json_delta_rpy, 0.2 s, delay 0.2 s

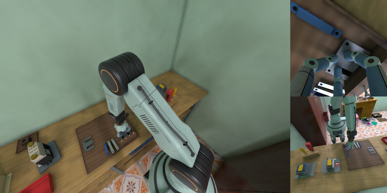R 387 120 27, 0 1 -100, -100 -4 0, 20, tips 0 -10 146, 18 10 147, -20 10 146. Base. Camera 34 164 768, 55 -39 -73, -58 -82 0

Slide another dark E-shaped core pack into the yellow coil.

{"arm": {"position": {"x": 2.2, "y": -1.2, "z": 22.3}, "rotation": {"roll": 0.2, "pitch": 0.3, "yaw": -3.2}, "grip": 0.03}}
